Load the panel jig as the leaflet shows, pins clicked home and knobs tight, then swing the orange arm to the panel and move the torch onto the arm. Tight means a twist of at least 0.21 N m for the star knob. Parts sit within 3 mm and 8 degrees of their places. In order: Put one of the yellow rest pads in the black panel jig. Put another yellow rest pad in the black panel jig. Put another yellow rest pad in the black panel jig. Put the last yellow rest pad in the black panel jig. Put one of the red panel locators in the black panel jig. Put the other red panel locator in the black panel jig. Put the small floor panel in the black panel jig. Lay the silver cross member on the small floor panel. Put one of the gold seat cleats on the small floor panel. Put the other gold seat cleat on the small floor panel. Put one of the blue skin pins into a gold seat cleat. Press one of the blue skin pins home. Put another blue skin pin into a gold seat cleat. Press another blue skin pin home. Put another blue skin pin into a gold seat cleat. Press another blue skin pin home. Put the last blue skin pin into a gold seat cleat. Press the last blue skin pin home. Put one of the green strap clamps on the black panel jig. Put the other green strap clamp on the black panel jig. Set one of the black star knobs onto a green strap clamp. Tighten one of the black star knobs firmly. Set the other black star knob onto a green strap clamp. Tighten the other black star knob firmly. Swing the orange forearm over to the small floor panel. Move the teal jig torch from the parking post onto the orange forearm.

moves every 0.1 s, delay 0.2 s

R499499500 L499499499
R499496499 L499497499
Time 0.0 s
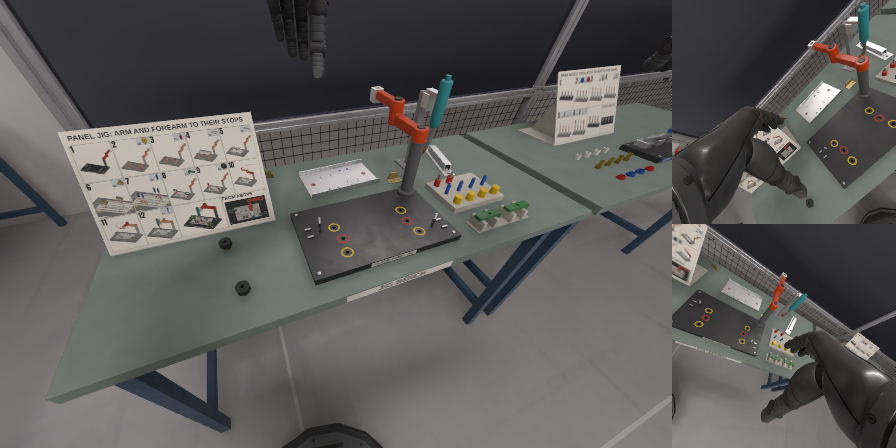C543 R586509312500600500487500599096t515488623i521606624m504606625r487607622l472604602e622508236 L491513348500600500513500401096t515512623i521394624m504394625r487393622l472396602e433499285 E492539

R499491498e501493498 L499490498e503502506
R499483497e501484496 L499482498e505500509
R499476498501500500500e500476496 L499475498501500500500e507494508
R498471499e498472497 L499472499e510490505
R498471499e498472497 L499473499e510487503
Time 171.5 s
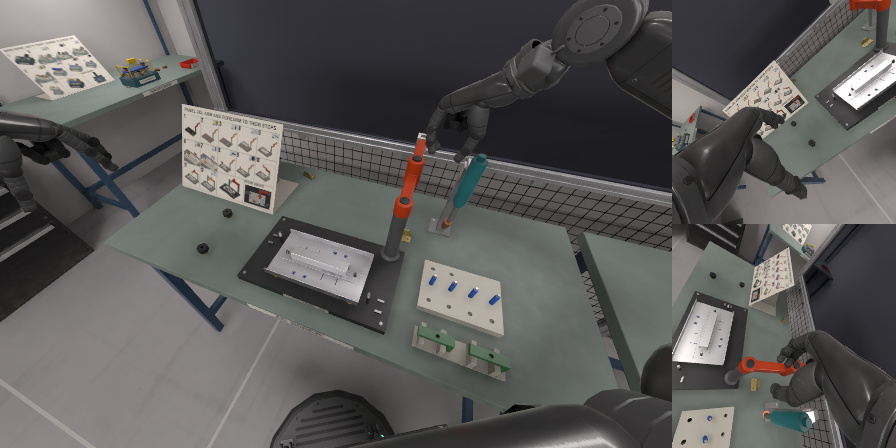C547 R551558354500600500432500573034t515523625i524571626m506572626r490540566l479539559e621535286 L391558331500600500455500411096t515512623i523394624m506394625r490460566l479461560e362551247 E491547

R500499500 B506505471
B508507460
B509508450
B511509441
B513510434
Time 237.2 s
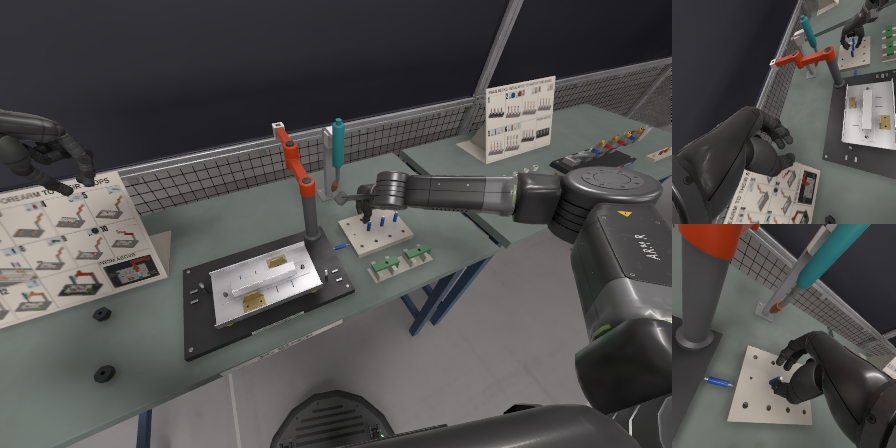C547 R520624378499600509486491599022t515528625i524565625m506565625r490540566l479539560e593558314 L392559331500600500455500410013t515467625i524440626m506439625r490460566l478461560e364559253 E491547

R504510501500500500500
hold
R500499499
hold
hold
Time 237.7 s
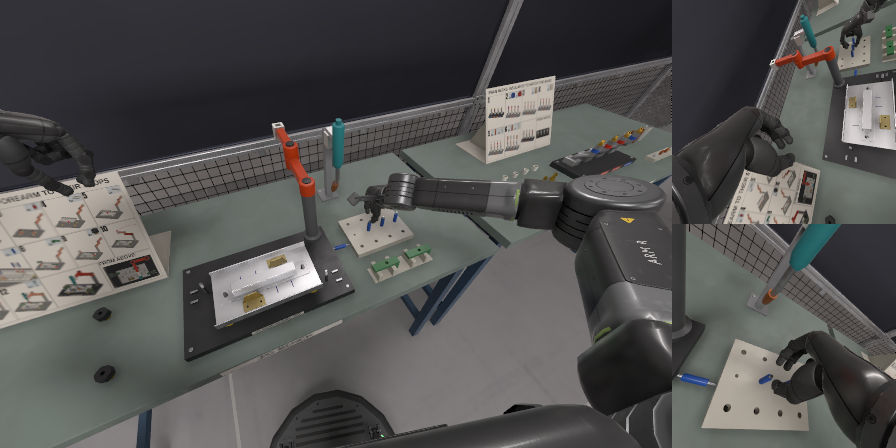C547 R526629382499600508485492599022t515528625i524565625m506565625r490540566l479539560e595560313 L392559331500600500455500410013t515467625i524440626m506439625r490460566l478461560e364559253 E491547

R499505499
R497512499
R498517499
R500516500
R501513499
R501509499
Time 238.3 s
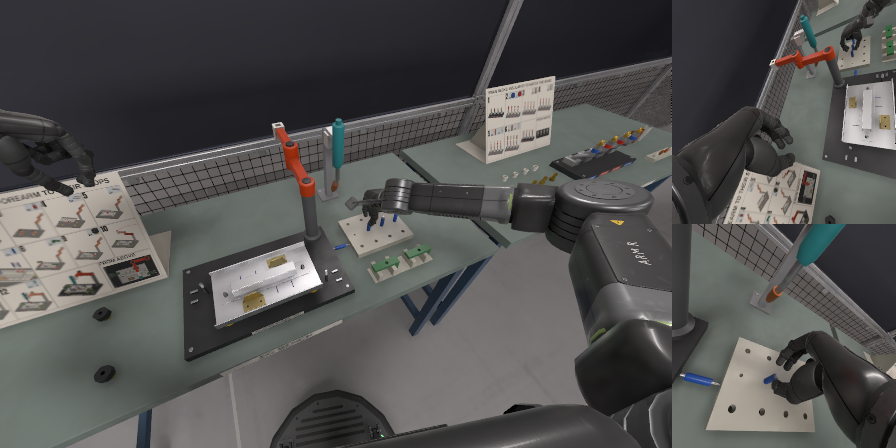C547 R525633382499600508485491599022t515528625i524565625m506565625r490540566l479539560e593563313 L392559331500600500455500411013t515467625i524440626m506439625r490460566l478461560e364559253 E491547

R501505499
hold
hold
Rt500503500i500498500m500497500
Rt500506500i500496500m500495500
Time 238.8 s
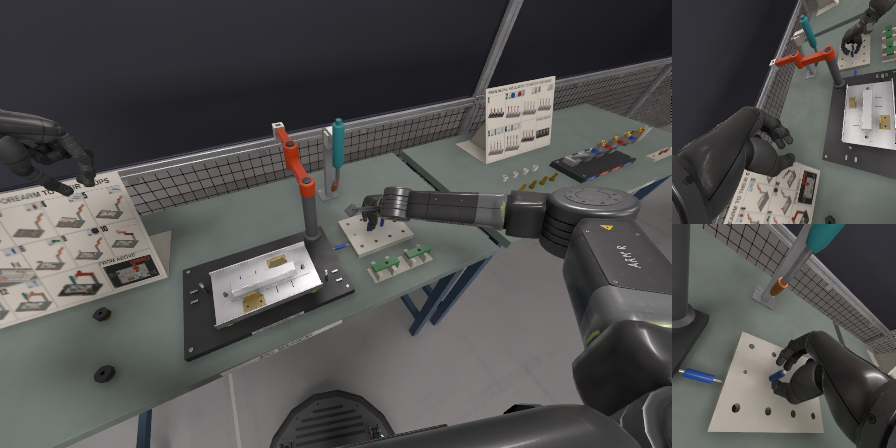C547 R525638382499600509485491599022t515528625i524565625m506565625r490540566l479539560e593565313 L392559331500600500455500411013t515467625i524440626m506439625r490460566l478461560e364559253 E491547

hold
Rt499505500i500496500m500495500
Rt499505500i500496500m500495500
Rt500505500i500496500m500495500
Ri500496500m500495500
Rt500500499i500496500m500500499
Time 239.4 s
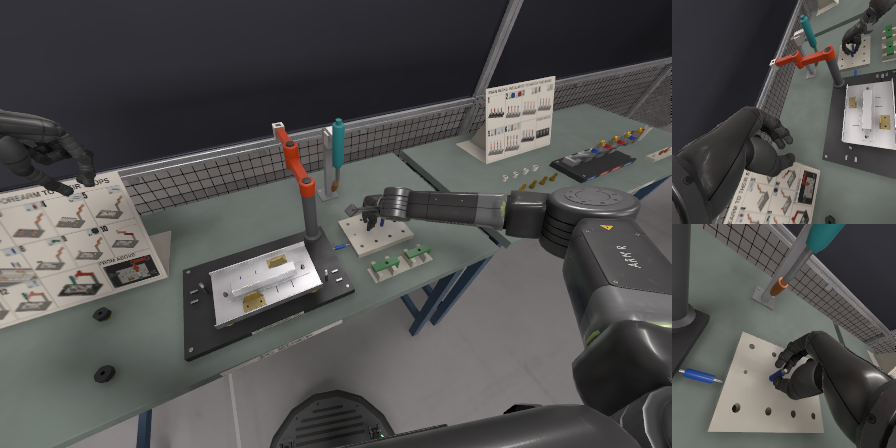C547 R525638382499600508485491599009t515535625i524560625m506558625r490540566l479539560e593565313 L392559331500600500455500410013t515467625i524440626m506439625r490460566l478461560e364559253 E491547

Ri500496500m500501499
Ri500495500
Rt500504499i499500500m500498500
Rt501508498i499498499m500496499r500501498l500500498
Ri499499499r500500497
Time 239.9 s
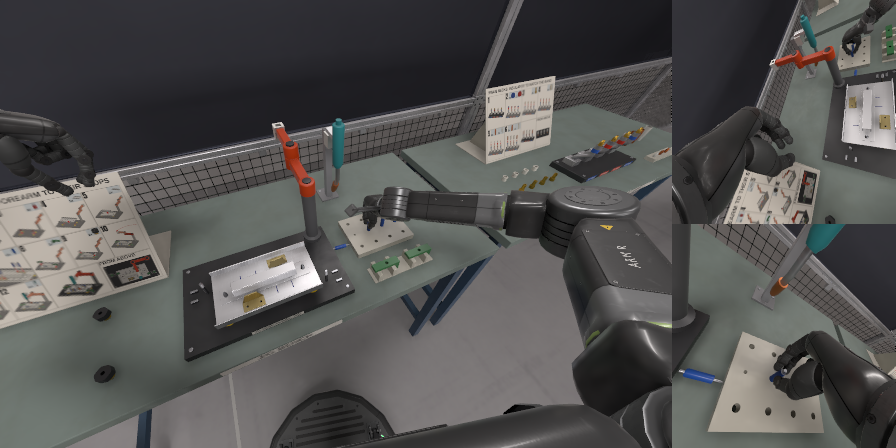C547 R525638382499600508485491599006t515535624i524555626m506558625r490540566l479539560e593565313 L392559331500600500455500410013t515467625i524440626m506439625r490460566l478461560e364559253 E491547

Ri499497498r500500497l501500497
Rt500507498m499496498r500500497
Rt500508498r500500497l501501497
Rr500500497
Rr500500497l500500498
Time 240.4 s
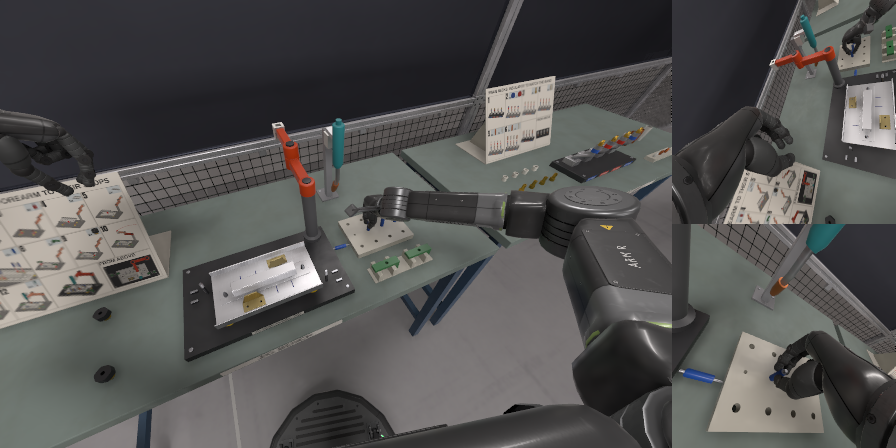C547 R525638382499600508485491599004t515537624i523555625m506557625r490540563l479539557e593565313 L392559331500600500455500411013t515467625i524440626m506439625r490460566l478461560e364559253 E491547

R501497499r500501497l500500498
R501495499
R501488499e502490501
R500480499r500501498l500501499
R494475493
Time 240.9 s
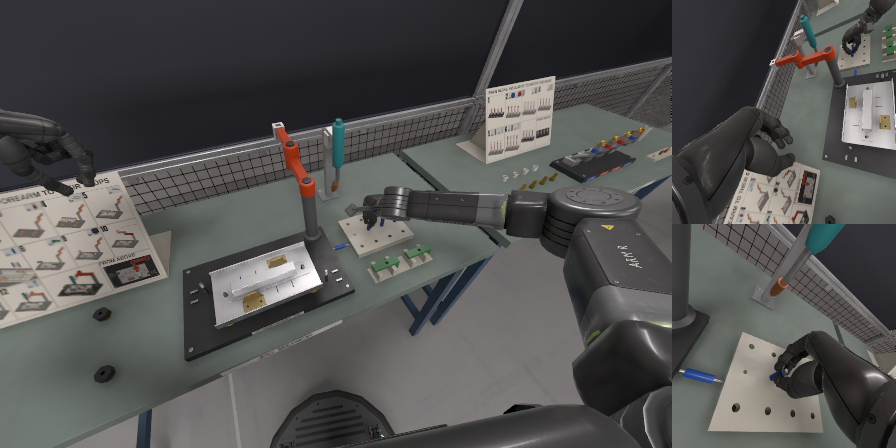C547 R525637382499600508485491599003t515538624i523555625m506557625r490541559l479540553e593565313 L392559331500600500455500411013t515467625i524440626m506439625r490460566l478461560e364559253 E491547

R482475483500501500500
R471480473500503500500t499507497m500496498r500501499l500501499
R463486466500503500500t499508497m500495498
R460491464500503500500e476500512
R458491464500504500500t500509497i500496499r499501499e469500514
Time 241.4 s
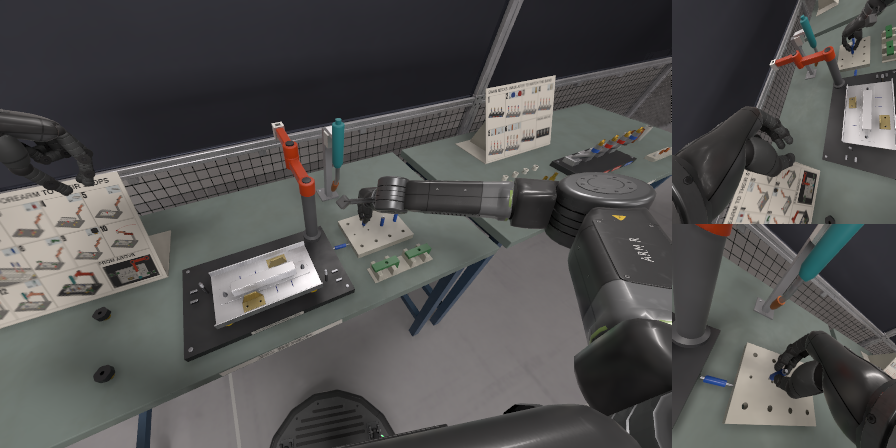C547 R518626376498600509487491599003t515538624i523555625m506557625r490542557l478541552e592560314 L392558331500600500455500411013t515467625i524440626m506439625r490460566l478461560e364559253 E491547

R457490467500504500500t500510497m500494498e462499515
R455489471499504500500i499496499m500494497
R452488476499504500500
R450488481500505500500t499507498i499498500m500495498
R450488484500505500500i500498499e445500508
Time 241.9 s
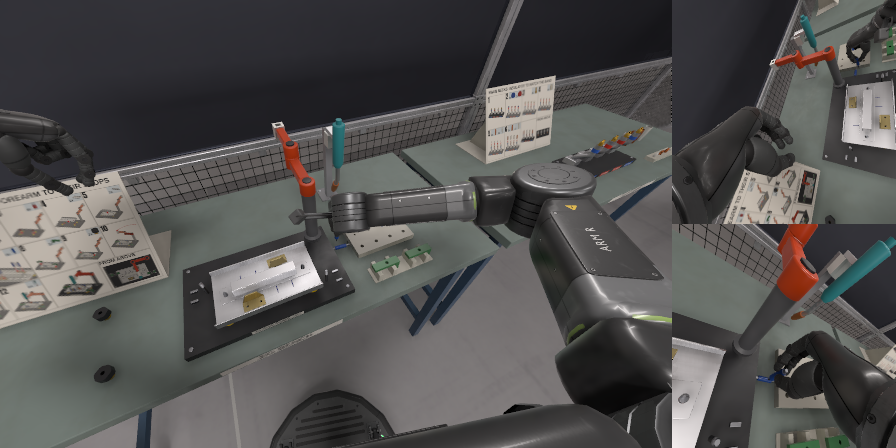C547 R496622360499600509494491599003t515538624i524554625m506557625r490543556l478542551e576560321 L392559331500600500455500411013t515467625i524440626m506439625r490460566l478461560e365559253 E491547

R449489485500505500500e442500504
R449492484500506500500e441500500
R451497483500507500500e441504495
R457503484500506500500e448507492
R465510487501505500500e458517489
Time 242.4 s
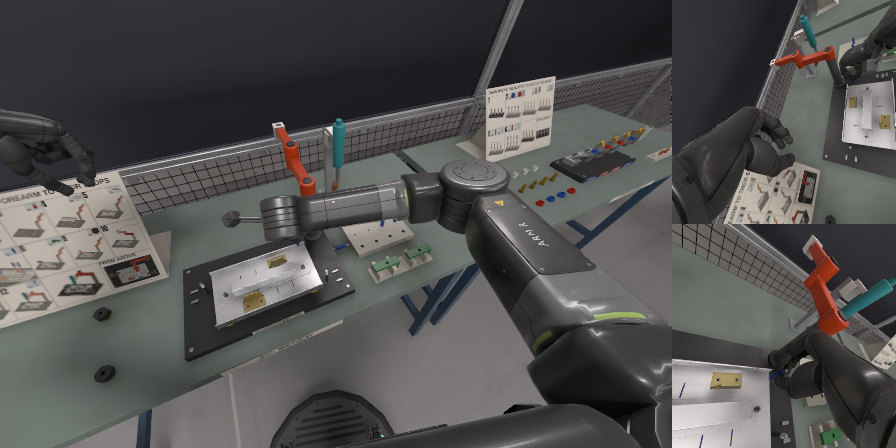C547 R470617351500600508503492600003t514538624i524554625m506557625r490543556l478542551e549561325 L392559331500600500455500411013t515467625i524440626m506439625r490460566l478461560e365559253 E491547

R478516491501504500500e473523489
R491518495500502501500
R498514498
R501507499
hold
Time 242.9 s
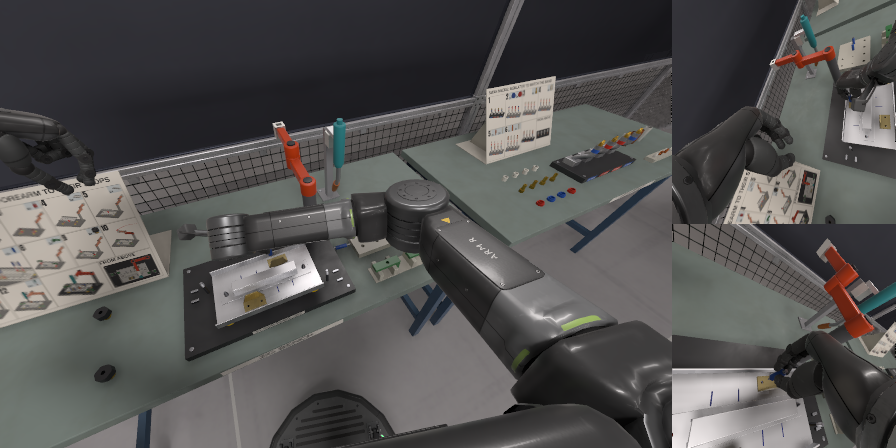C547 R455623346501600508511492599003t514538624i524554625m506557625r490543556l478542551e531569320 L392558331500600500455500411013t515467625i524440626m506439625r490460566l478461560e366559253 E491547

hold
hold
Ri499499500
hold
hold
